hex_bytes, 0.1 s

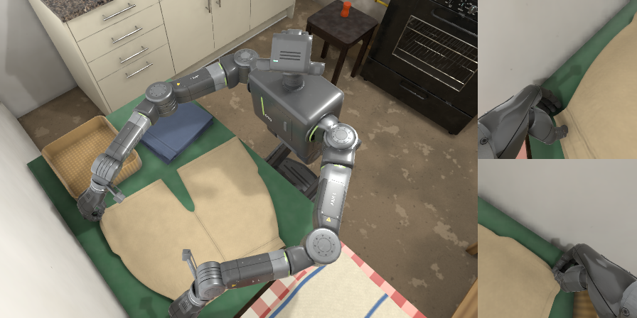R -479 1047 432, 0 100 0, -78 0 -62, 0, tips 14 52 120, 19 57 125, 3 57 125, -12 52 122, -28 54 109. L -162 1073 140, 4 100 3, 81 -5 58, 38, tips 15 -20 125, 21 -74 125, 4 -73 125, -13 -74 122, -28 -76 109. Base. Camera 1871, 0 85 53, 100 0 0

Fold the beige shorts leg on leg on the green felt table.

800800800800800800FFF80080080080080080080080080080080080080080080080980380A8008008009AA800800800800800800800800800800800800800800800800800800
